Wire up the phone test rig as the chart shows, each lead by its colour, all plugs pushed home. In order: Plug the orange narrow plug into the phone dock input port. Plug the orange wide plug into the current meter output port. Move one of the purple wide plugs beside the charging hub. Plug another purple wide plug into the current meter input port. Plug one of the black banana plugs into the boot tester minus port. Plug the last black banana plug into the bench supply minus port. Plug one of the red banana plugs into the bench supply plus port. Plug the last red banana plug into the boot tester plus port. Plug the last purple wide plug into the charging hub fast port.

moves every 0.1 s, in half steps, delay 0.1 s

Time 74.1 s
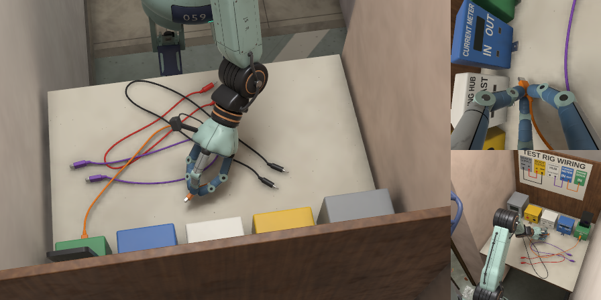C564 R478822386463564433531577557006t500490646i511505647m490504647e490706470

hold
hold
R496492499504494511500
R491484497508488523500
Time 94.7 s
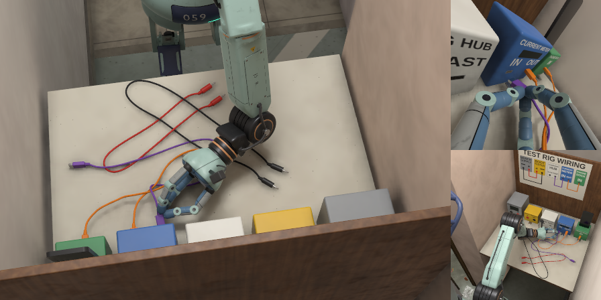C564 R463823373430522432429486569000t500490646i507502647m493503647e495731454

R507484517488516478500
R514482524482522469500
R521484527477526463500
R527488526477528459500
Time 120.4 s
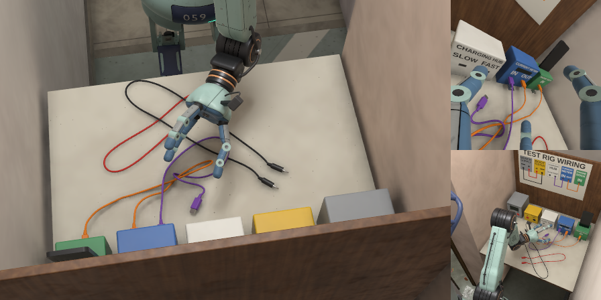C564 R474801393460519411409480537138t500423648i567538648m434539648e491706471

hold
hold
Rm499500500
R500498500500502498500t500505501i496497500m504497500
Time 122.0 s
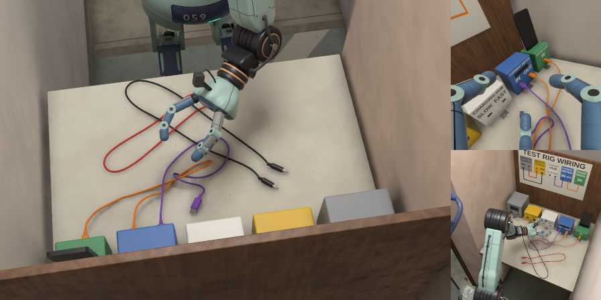C564 R474795394445535424467575558073t500448646i536520643m465520642e492697481

R502492498472534446500t500512495i490494491m510494492
R501492496472534446500t500512491i490495496m510495496
R501492496472534446500t500512488i492495499m508496499
R501492496473534448500t500512491i495497500
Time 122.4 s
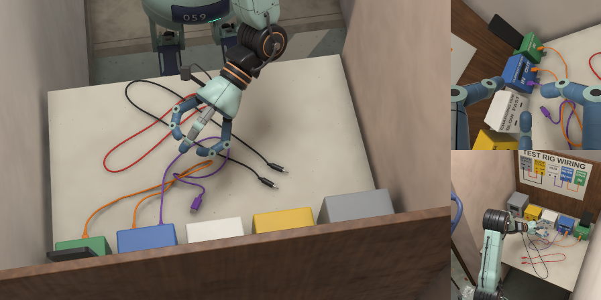C564 R475794394443543430515589543044t500463640i523513633m477513633e491695484

R501492496473534448500t500509495
R499492496473536450500t500507498
R499494496473536448500t500505499
R501494496473536448500t500505500
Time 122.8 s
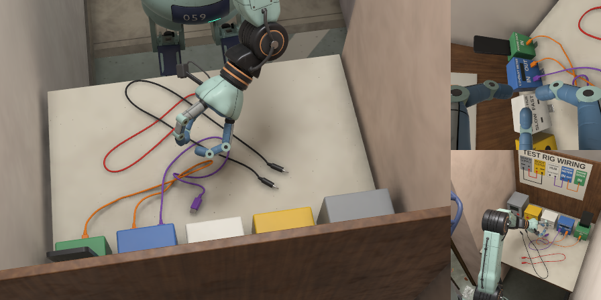C564 R475793393443551436557581515031t500474633i520511633m481511633e489694486

R501494496473538450500t500503500
R501494496473540450500
R501494494473538452500
R501494494473540450500
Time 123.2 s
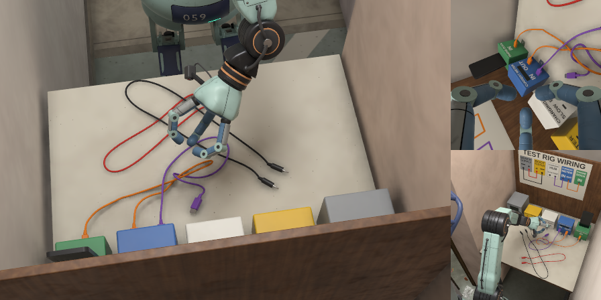C564 R475792392447560440582553480029t500478633i520511633m481511633e487692488

R501494494473540452500
R501494496475542452500
R499496496475542452500
R499496494475542452500
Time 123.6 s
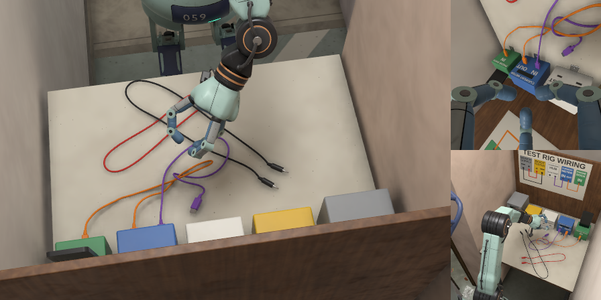C564 R476791391452567444583515446029t500478633i520511633m481511633e485691489

R501496494476542454500
R501496494478544453500
R501496494478544453500
R499496494478544453500
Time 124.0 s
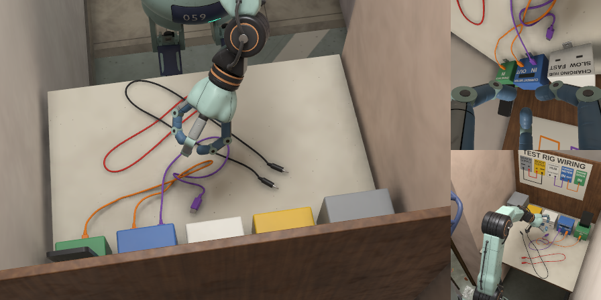C564 R476790390459573446559477423029t500478633i520511633m481511633e484690490

R499498496478546453500
R501498494480546455500
R501498494480546455500
R501498494480546455500
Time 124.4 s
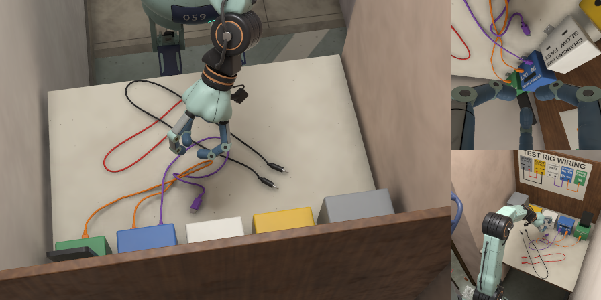C564 R476790389466578447517450415029t500478633i520511633m481511633e482690491

R501498494481548452500
R501498492481548452500
R499500492482548454500
R499502494484548454500
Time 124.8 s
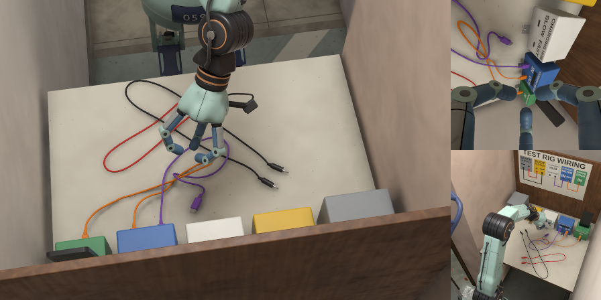C564 R477789387475581446468441426029t500478633i520511633m481511633e480689491

R501502494484550454500
R501502492486550456500
R501504492486548456500
R500506490486548456500
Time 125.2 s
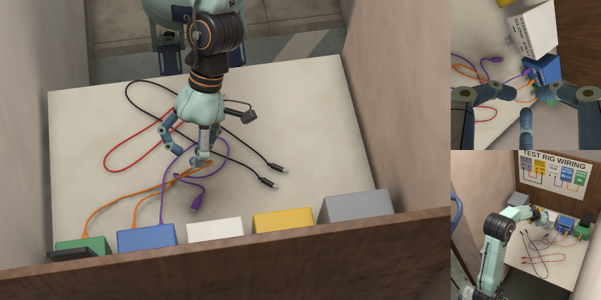C564 R477790386481582446430450449029t500478633i520511633m481511633e479689491

R501506492489540463500
R501504494494526475500
R502502498498514486500
hold
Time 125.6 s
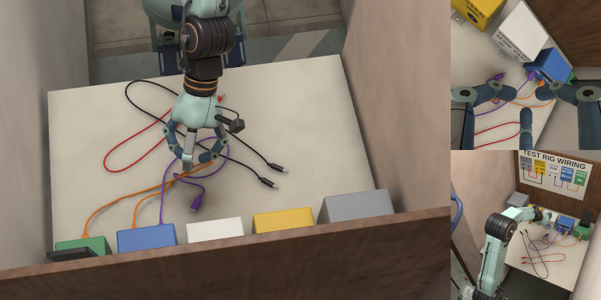C564 R477791384488582444407471478029t500478633i520511633m481511633e478690490

hold
R500502500
R500508500e500508500
R498522502e500520502
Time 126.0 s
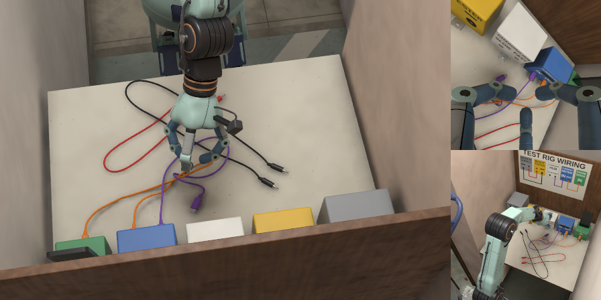C564 R478792384488582444407472479029t500478633i520511633m481511633e479690490

R498534502e501536504
R500542502e500546502
R500548502e500548500
R500550500e500546498
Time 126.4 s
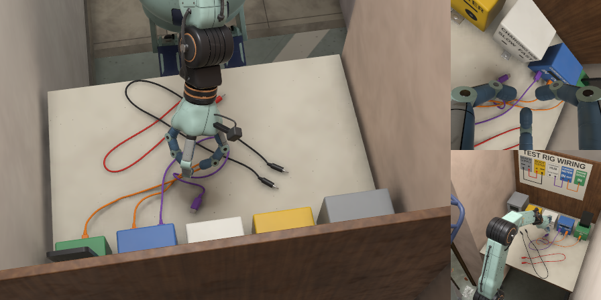C564 R477801384488582444407471478029t500478633i520511633m481511633e479699490

R500544498e500544500
R500538498e500540502
R500538500e500540500
R502540500e500540500
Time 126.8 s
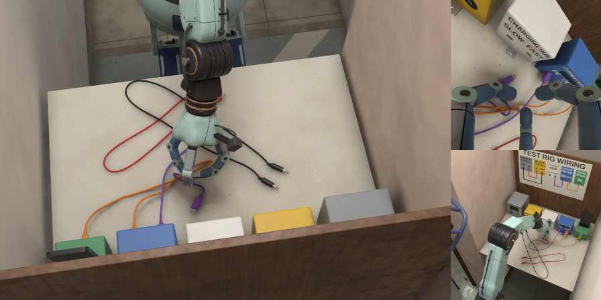C564 R477810384488582444407471478029t500478633i520511633m481511633e479709490

R502540498e500540498
R500540498e500540498
R500538500e500538500
R500540500e500540500
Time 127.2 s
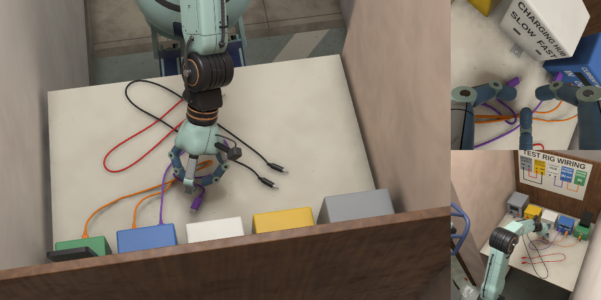C564 R477818384488582444407471478029t500478633i520511633m481511633e479715490

R500538500e500540500
R500532500e501538504
R500520500e499528506
hold
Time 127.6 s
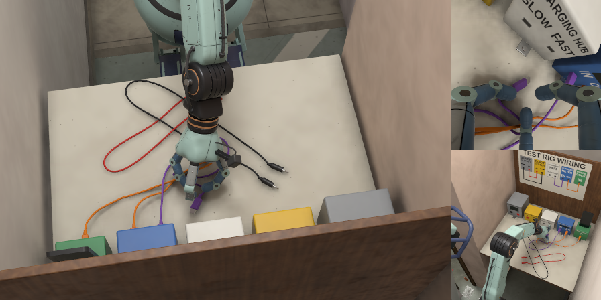C564 R477826384488582444407471478029t500478633i520511633m481511633e479725490

hold
hold
hold
hold
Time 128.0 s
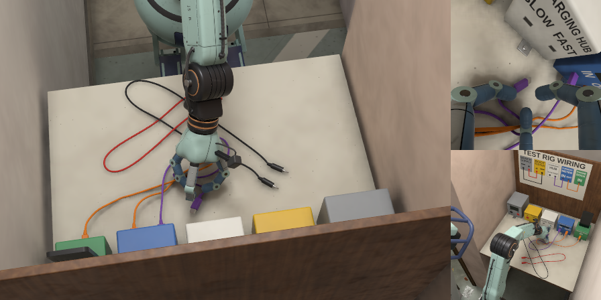C564 R477826384488582444407471478029t500478633i520511633m481511633e479725490

hold
R504506497500510500500
R505512493500522500500
R506514491498526500500
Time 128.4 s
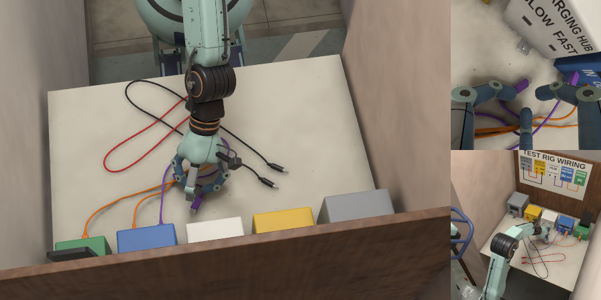C564 R478827383484582445405471486029t500478633i520511633m481511633e480726489

R506516491498524500500
R505518495500514500500
R502524498
R500524500
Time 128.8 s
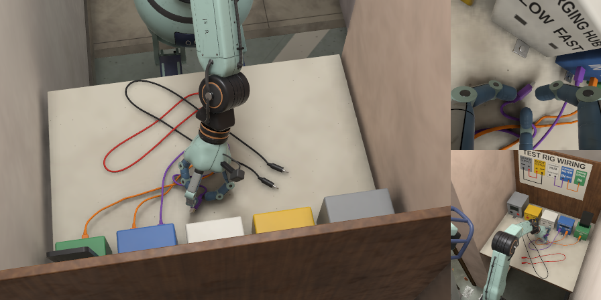C564 R479831382477582447404471497029t500478633i520511633m481511633e481729485

R500518500
R500510500
Rm499499500
hold
Rm498498501
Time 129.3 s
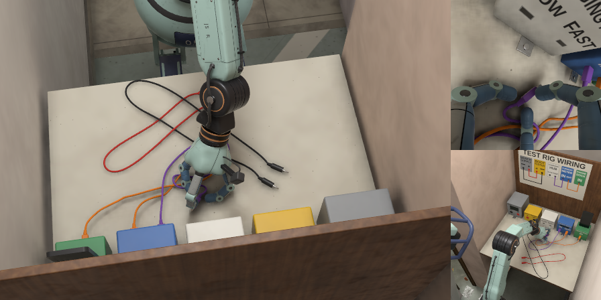C564 R479833382477582447404471497028t500478633i520511633m482512632e482729484

Rt500505500i495497500m502496501
hold
R500508498t500505500i495497499m503496500
Rt500504500i500500499m504496500
Rt500503500m504496500
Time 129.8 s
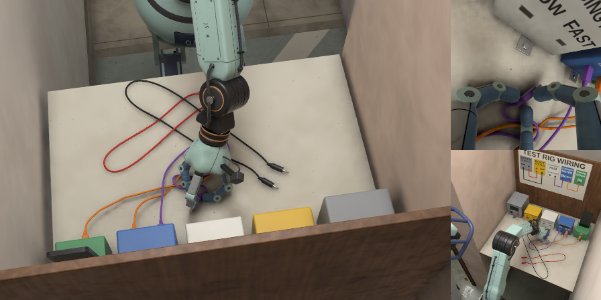C564 R478833382477582447404471497020t500483633i517510633m485511633e482729484

Rt500504500
Rt500504500m504496500
Rt500504500m504495500
Rt500499500
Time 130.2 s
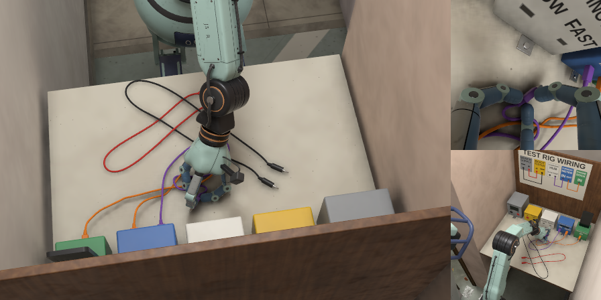C564 R478833383477582448404471497015t500488633i518511632m489509633e482730484

Rm504495499
Rt500502499i498498499m502496498
Rt500505498i495497498m503495496
hold
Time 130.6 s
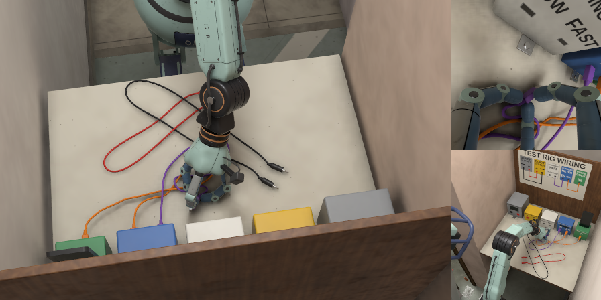C564 R478833383477582448404471497013t500487633i517510632m491508633e482730484

hold
Rt500504498m503495497
R502506498
hold
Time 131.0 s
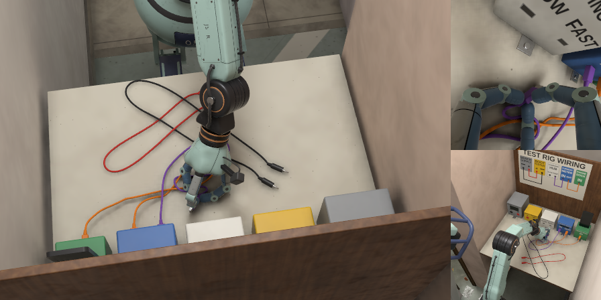C564 R479833382477582447404471497011t500489633i515509631m491508632e482730484

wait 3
R499504496
R500498498
R500492498
R500482498
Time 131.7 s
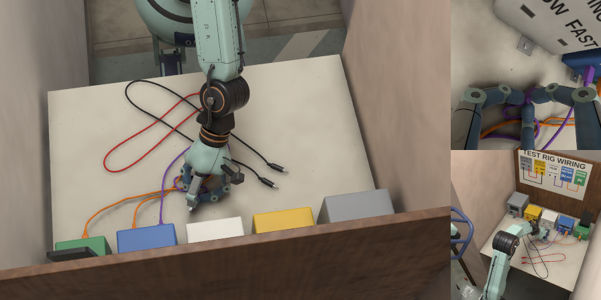C564 R479833382477582447404471497009t500489633i513508631m491508632e482729484

R500472498m502495498
R500464500i501500500m502496498
R500462500t500502499i501500501
R500476500t500502499
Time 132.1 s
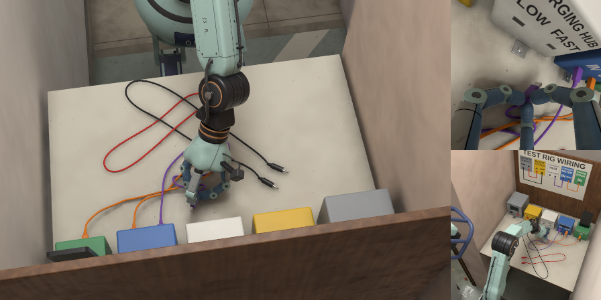C564 R479827382477582447404471497008t500490632i513507630m491507632e481727487

R500492500
hold
hold
hold
R500510500497508505500
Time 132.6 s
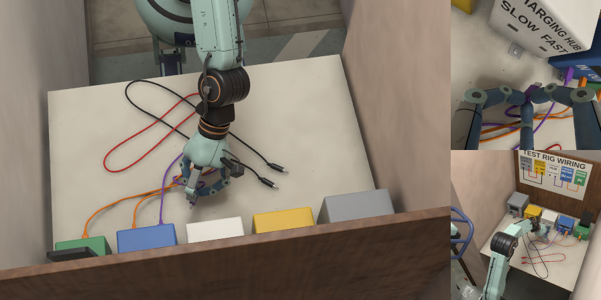C564 R479825382477582447404471496008t500490632i514508631m491507632e481727488

R502522500495516507500
R504526497493518507500
R502526498493516507500
R500522500495510505500
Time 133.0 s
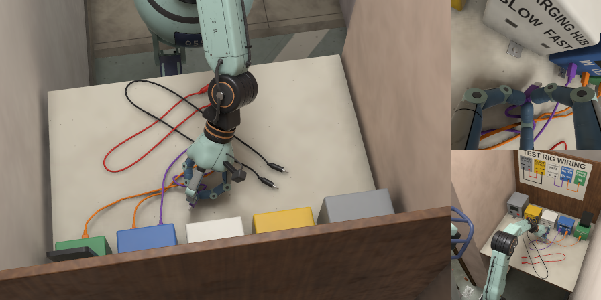C564 R479829382468579447406467508008t500490632i514508631m491507632e484730484

R500518500
R500514500
R500510500
R500506500
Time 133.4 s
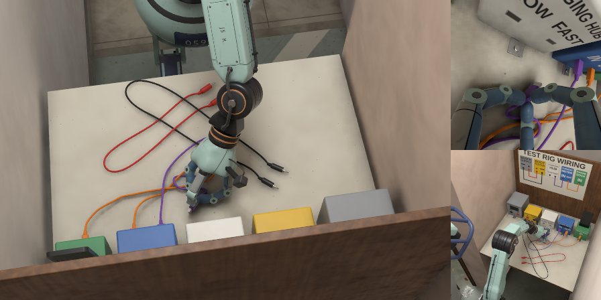C564 R479832382465577447407466511008t500490632i514508631m491507632e484731482

R500504500
hold
hold
R498502502
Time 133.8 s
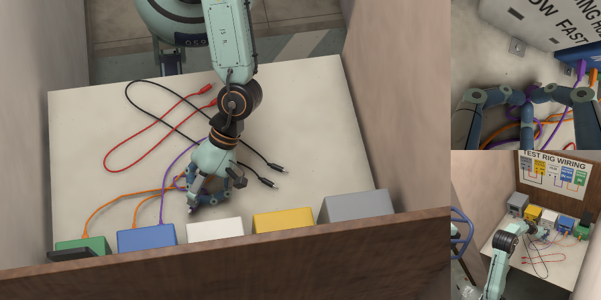C564 R479833382465577447407466511008t500490632i514508631m491507632e484731482

Rt500498500i501501500m499498499
R498502500502500500500t500492500i504502501m494502500
R498500500t500489500i505503501m490504500
R500498500t500489500m489505501
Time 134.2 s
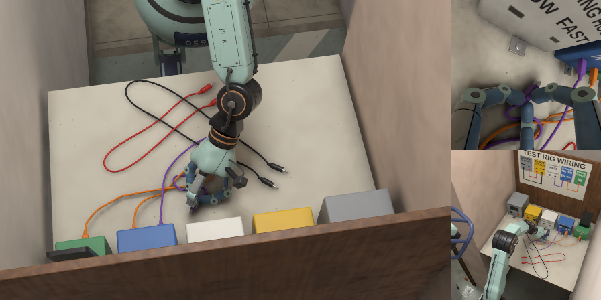C564 R478833382465578447407466511011t500488632i515508631m491507631e484731482

R500496500t500491501m490504501
R500490502t500493501m492503501
R503482504t500496501m494502501
R506468511t500501500m498500501
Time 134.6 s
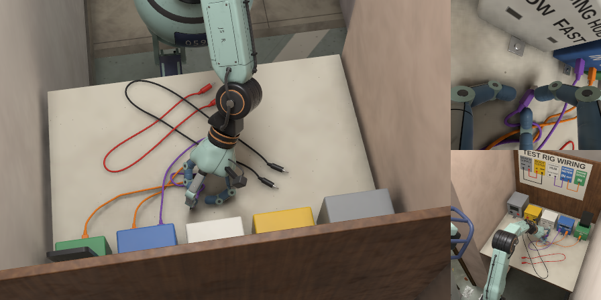C564 R478832382466578448407466511029t500476632i519510632m480512632e484731483

R509462517t500503500m502499500
R506476511
R503492504
R500500500500500500500
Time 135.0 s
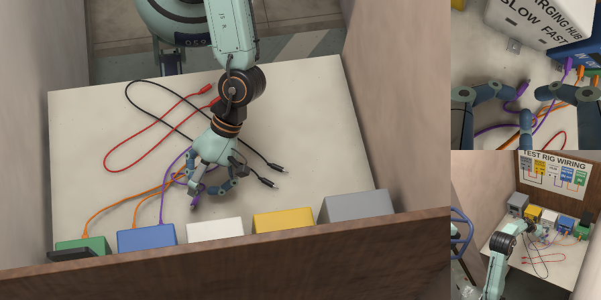C564 R480825385466578447407466510029t500478633i519510632m480512632e484727487

hold
R500498500500498500500
R501490506500488500500
R504482513502474500500
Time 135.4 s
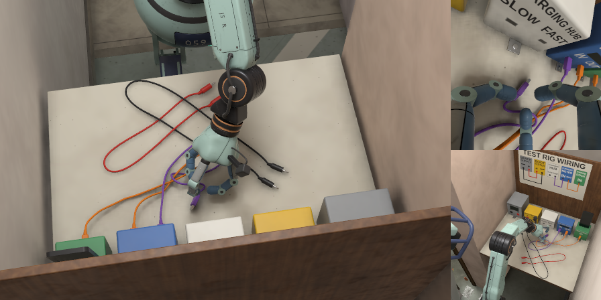C564 R480825385467578447406466509028t500478633i519510632m480511632e483727489

R514478520502462500500
R524480520504454499500
R530484519506450499500
R531488517504448499500
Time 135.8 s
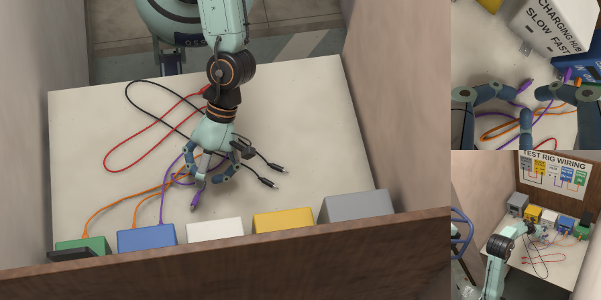C564 R484821389483579441408466480028t500478633i519510632m480511632e480722497

R531490515504452501500
R530492511504456501500
R532498511504456499500
R530498509504456499500
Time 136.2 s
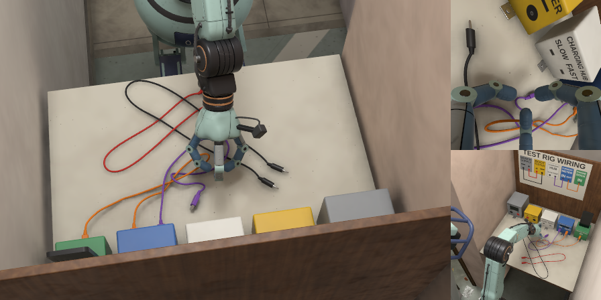C564 R491819392504581441421467449028t500478633i519510632m480511632e478720501

R532500509504456499500
R538502508504452499500
R540504507504448499500
R540508507504446499500
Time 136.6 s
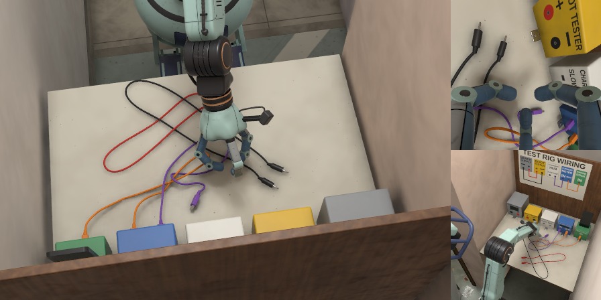C564 R499819394523582448442469425028t500478633i519510632m480511632e478721499

R538514506504446499500
R535520502504448499500
R531526501504452499500
R522526500502464500500
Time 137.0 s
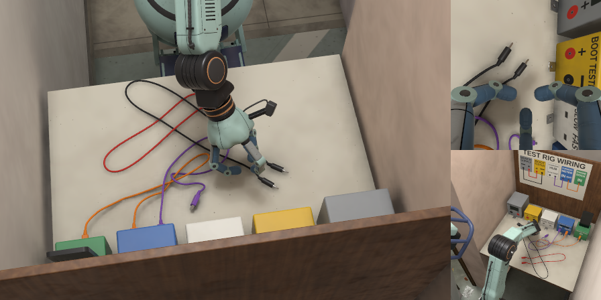C564 R507822395539583461471471409028t500478633i519511632m480511632e478723493

R514522500502476500500
R506512499500488500500
R500504500500496500500
R498500500
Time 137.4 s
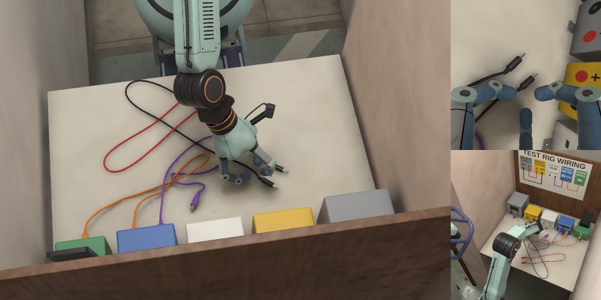C564 R510826396546584471490472404028t500478633i519511632m480511632e478727487

hold
R502502498
R506506491
R512510486
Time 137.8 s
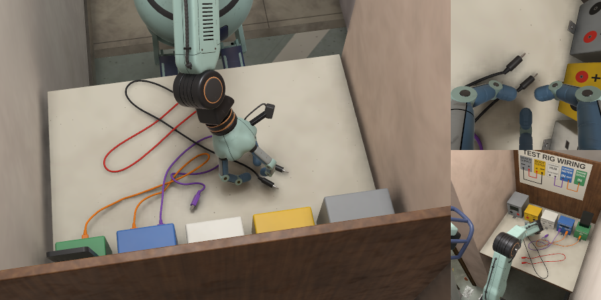C564 R511827395546584471490472404028t500478633i519511632m480511632e478728486

R513514483
R512516486
R506520491
R502522498
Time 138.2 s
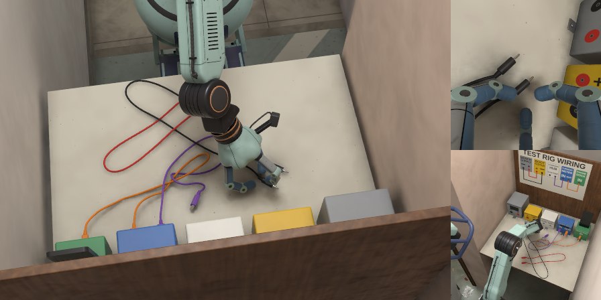C564 R513830392546584471490473404028t500478633i519511632m480511632e479730483

R498520500
R498516500
hold
R500506500
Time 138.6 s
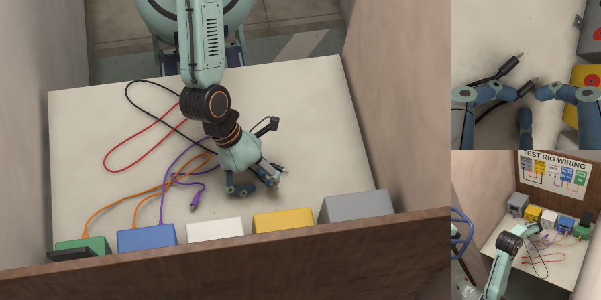C564 R513833392546584471490473404028t500478632i519511632m480511632e479731482

hold
hold
Rt500499501
Rt500504501i496498500m504498500
R500506498
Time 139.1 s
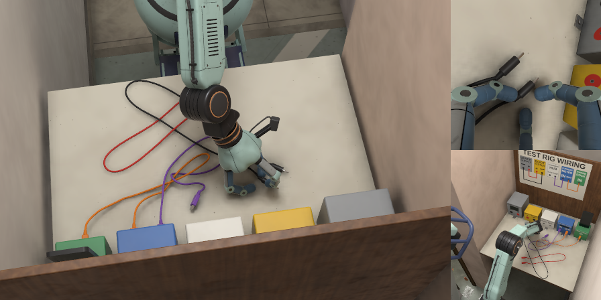C564 R513833392546584471490473404028t500479632i519511632m480511632e479731481

Rt500505500i496498500m504498500
Rt500504500i496498500m504498500
R502506498t500504500i496498500m504498500
Rt500504500i496498500m504497500
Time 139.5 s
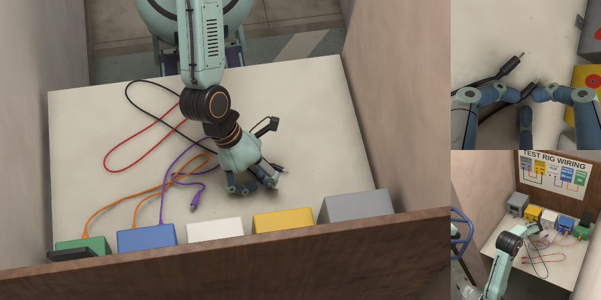C564 R513833392546584471490473404016t500484632i514508632m485509632e479731481

Rt500504500i496498500m504497500
Rt500504500i498499500m504497500
R500504498500500500500t500499500i501500500m504498500
Rm504498500
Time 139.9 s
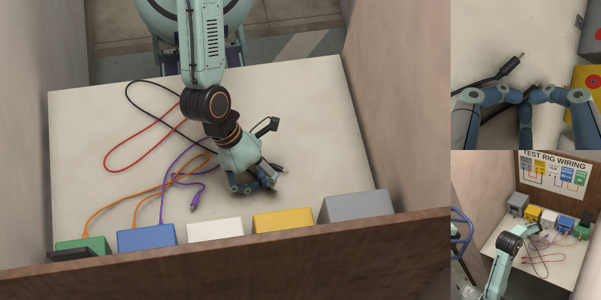C564 R513833392546584471490473404009t500487633i511507632m490506633e479731481

Rt500502498i498499499m502499498
Rt500505498i495497498m504498497
hold
Rm503498497
